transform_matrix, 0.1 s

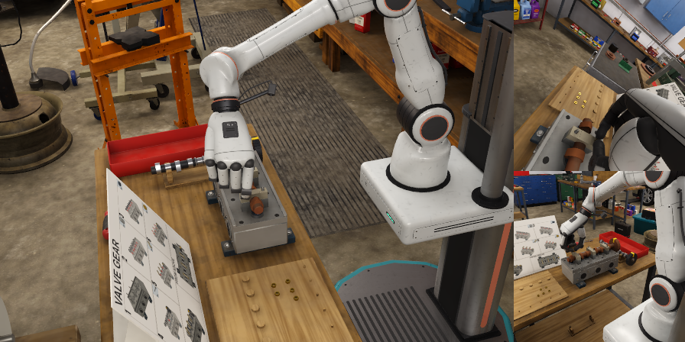R 565 89 154, 2 -1 -100, 12 99 0, 0, tips 24 54 155, 27 78 157, 9 64 89, -14 61 80, -31 59 72. Base. Camera 759 1172 958, -17 -81 -56, -97 24 -5
matrix: -0.992 0.123 0.024 0.565 0.123 0.992 -0.007 0.089 -0.024 -0.004 -1.000 0.154; gripper: 0.000; thumb: 0.024 0.054 0.155; index: 0.027 0.078 0.157; middle: 0.009 0.064 0.089; ring: -0.014 0.061 0.080; little: -0.031 0.059 0.072
base: 0.000 0.000 0.000

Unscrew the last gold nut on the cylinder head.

matrix: -0.970 -0.245 0.005 0.565 -0.245 0.970 -0.001 0.089 -0.005 -0.002 -1.000 0.152; thumb: 0.026 0.066 0.149; index: 0.028 0.068 0.152; ring: -0.014 0.061 0.079; little: -0.031 0.059 0.073
